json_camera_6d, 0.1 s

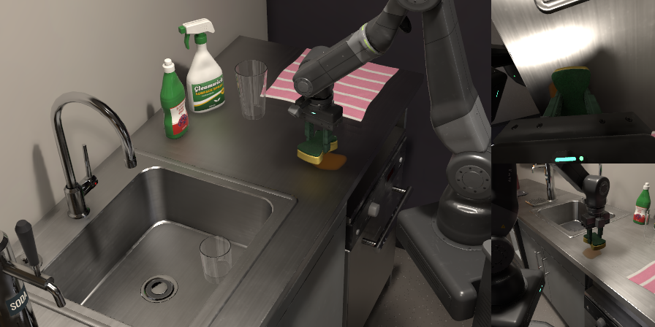R 181 -49 1865, 5 79 61, -78 -35 52, 39. Camera 2077, -5 -79 -61
{"arm": {"position": [0.181, -0.049, 1.865], "rotation": [-0.625, 0.501, -0.599, -0.779, -0.355, 0.517], "gripper": 0.039}}

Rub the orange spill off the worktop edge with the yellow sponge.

{"arm": {"position": [0.230, -0.038, 1.853], "rotation": [-0.625, 0.503, -0.597, -0.779, -0.348, 0.522], "gripper": 0.036}}
